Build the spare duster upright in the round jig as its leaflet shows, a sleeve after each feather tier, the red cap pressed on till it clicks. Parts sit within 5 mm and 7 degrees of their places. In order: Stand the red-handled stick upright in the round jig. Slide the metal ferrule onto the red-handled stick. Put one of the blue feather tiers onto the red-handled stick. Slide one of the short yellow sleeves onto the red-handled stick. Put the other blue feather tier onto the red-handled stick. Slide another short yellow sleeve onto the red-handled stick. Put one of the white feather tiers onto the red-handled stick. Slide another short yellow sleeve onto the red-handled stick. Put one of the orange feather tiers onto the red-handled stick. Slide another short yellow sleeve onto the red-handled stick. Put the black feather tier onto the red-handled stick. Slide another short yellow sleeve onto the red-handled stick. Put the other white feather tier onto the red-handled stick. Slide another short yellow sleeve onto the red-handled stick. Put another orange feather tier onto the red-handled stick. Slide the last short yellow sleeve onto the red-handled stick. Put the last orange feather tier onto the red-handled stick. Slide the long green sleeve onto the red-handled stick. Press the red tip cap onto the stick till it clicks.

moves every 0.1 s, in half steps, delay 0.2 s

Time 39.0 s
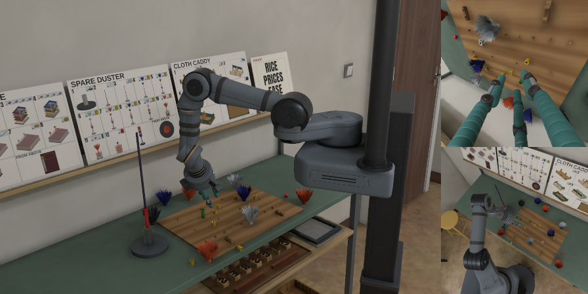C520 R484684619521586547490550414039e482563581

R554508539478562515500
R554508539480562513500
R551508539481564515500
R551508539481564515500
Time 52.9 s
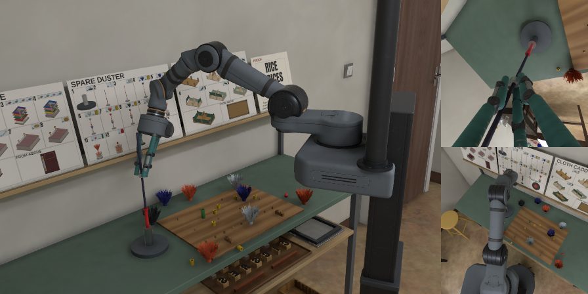C520 R424648593475589462550545573023e488551600

R500572500503500500500
R500570497503500500500
R500562500
R500550500502502499500
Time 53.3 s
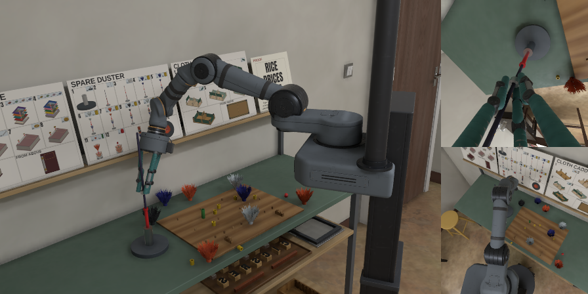C520 R424664593476590464551544574023e484561601

R500534500
R500518500503500500515
R500508500
hold
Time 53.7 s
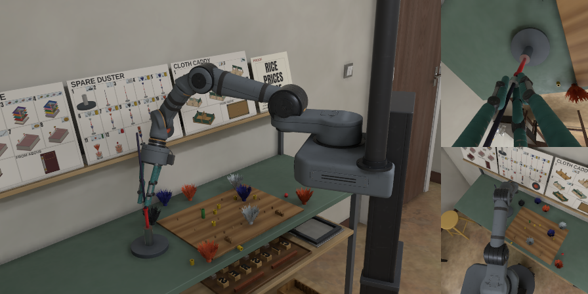C520 R424672593476590465551543574023e482567601

hold
hold
hold
hold
